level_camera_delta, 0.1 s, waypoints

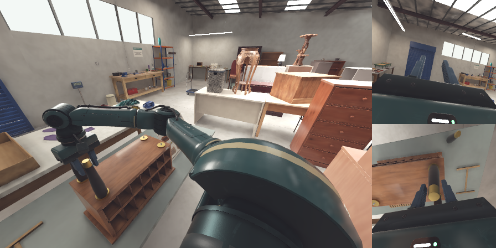R -360 362 332, 0 100 0, -41 0 -91, 38. L -556 3 -70, -72 -46 52, 58 0 81, 42. Base. Head -60 29. Camera 785, 0 48 88, 100 0 0

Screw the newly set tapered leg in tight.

R500499500500471500500 L500501500500500500500 B500500500 E501500
